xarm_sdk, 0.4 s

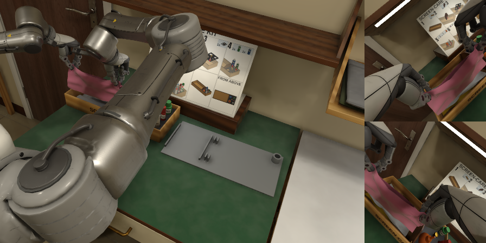R 698 96 191, 3 -1 -100, 99 13 3, 0, tips 18 45 133, 26 61 135, 7 60 135, -11 46 60. L 706 297 191, 3 0 -100, -98 19 -3, 0, tips 18 -44 133, 26 -60 135, 6 -59 135, -11 -46 60. Base. Camera -63 -428 800, 72 24 -65, 39 -92 9
right.set_servo_cartesian([697.9, 96.4, 190.8, 178.4, 0.6, 97.3])
right.set_gripper_position(0)
right.move_thumb(17.7, 44.9, 133.3)
right.move_index(25.7, 61.3, 135.3)
right.move_middle(6.6, 59.8, 134.8)
right.move_ring(-10.8, 46.4, 60.2)
left.set_servo_cartesian([705.5, 296.6, 191.0, -178.0, 0.3, -101.1])
left.set_gripper_position(0)
left.move_thumb(17.6, -44.3, 133.1)
left.move_index(25.7, -59.7, 135.4)
left.move_middle(6.1, -59.0, 134.6)
left.move_ring(-10.6, -46.2, 60.5)
base.move(0.0, 0.0, 0.0)

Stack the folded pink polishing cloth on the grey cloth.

right.set_servo_cartesian([698.7, 96.6, 170.4, 178.3, 0.6, 97.2])
right.set_gripper_position(1)
right.move_thumb(18.8, 55.3, 129.2)
right.move_index(24.2, 53.8, 132.5)
right.move_middle(6.7, 54.4, 132.5)
right.move_ring(-10.8, 46.6, 60.5)
left.set_servo_cartesian([706.0, 296.5, 170.2, -177.9, 0.3, -101.0])
left.move_thumb(18.6, -55.1, 129.1)
left.move_index(24.4, -53.3, 133.2)
left.move_middle(6.0, -54.1, 132.4)
left.move_ring(-10.6, -46.2, 60.4)
base.move(0.1, 0.0, 0.0)
